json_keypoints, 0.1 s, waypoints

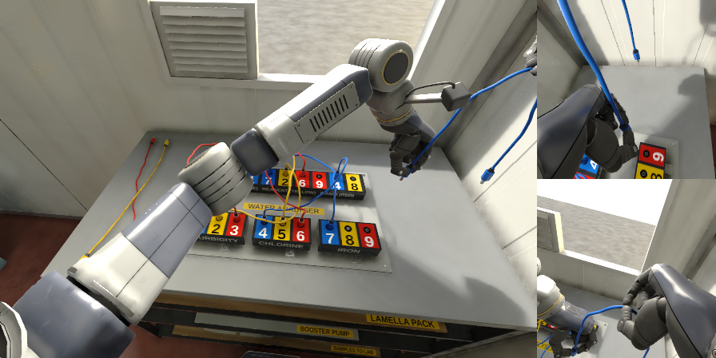R 487 -327 1240, 26 46 -85, 96 -6 26, 0, tips 17 37 106, 19 52 109, 6 44 66, -10 42 59, -21 40 54. L 472 -242 1037, -34 -8 -94, -54 83 13, 2, tips 18 -32 106, 19 -56 108, 6 -43 73, -10 -40 65, -22 -39 58. Base. Camera 113 5 1387, 68 6 -73, 9 -100 0
{"right": {"points": [456.2, -382.4, 1342.0, 477.4, -326.8, 1237.4, 496.7, -327.9, 1242.6], "thumb": [16.9, 37.3, 106.5], "index": [19.1, 51.6, 108.6], "middle": [6.5, 43.8, 66.5], "ring": [-9.8, 41.7, 59.1], "little": [-21.2, 40.4, 53.7]}, "left": {"points": [513.1, -232.6, 1149.6, 466.3, -232.3, 1038.5, 478.4, -250.8, 1035.6], "thumb": [18.0, -32.5, 106.1], "index": [18.8, -56.4, 107.5], "middle": [6.4, -43.1, 72.7], "ring": [-9.8, -40.1, 64.5], "little": [-21.5, -39.4, 58.3]}, "base": [0.0, 0.0, 0.000]}

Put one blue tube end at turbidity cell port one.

{"right": {"points": [457.3, -392.4, 1337.1, 472.7, -336.4, 1230.9, 503.3, -338.2, 1239.1], "thumb": [15.9, 23.3, 112.5], "index": [16.1, 71.6, 114.6], "middle": [6.5, 43.8, 68.3], "ring": [-9.8, 41.7, 62.1], "little": [-20.2, 38.4, 56.7]}, "left": {"points": [507.9, -232.8, 1159.6, 462.0, -233.7, 1048.3, 472.8, -250.4, 1045.8], "thumb": [20.6, -56.7, 90.0], "index": [23.7, -34.2, 89.4], "middle": [6.3, -43.1, 69.8], "ring": [-9.8, -40.1, 61.5], "little": [-20.4, -39.4, 56.4]}, "base": [-0.1, -0.2, 0.000]}
